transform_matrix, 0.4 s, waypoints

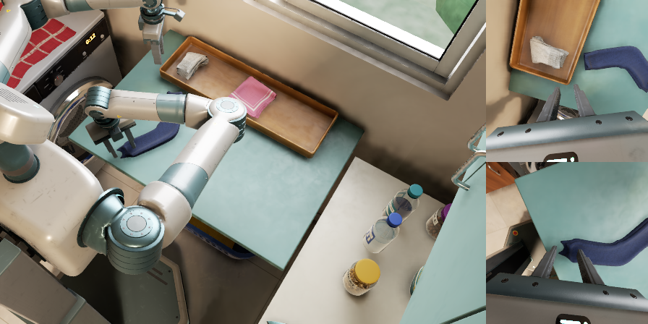R 363 104 890, 6 -4 -100, 89 -46 7, 52. L 675 187 966, -3 -2 -100, -89 -46 3, 34. Base. Camera -98 -544 2205, 42 21 -88, 53 -85 5
right matrix: 0.458 0.887 0.060 0.363 0.889 -0.456 -0.043 0.104 -0.011 0.073 -0.997 0.890; gripper: 0.052
left matrix: 0.464 -0.885 -0.028 0.675 -0.886 -0.464 -0.018 0.187 0.003 0.033 -0.999 0.966; gripper: 0.034
base: 0.000 0.000 0.000

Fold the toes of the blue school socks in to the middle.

right matrix: 0.458 0.887 0.068 0.372 0.889 -0.456 -0.040 0.098 -0.004 0.078 -0.997 0.866; gripper: 0.029
left matrix: 0.464 -0.885 -0.029 0.675 -0.886 -0.464 -0.017 0.186 0.001 0.034 -0.999 0.967
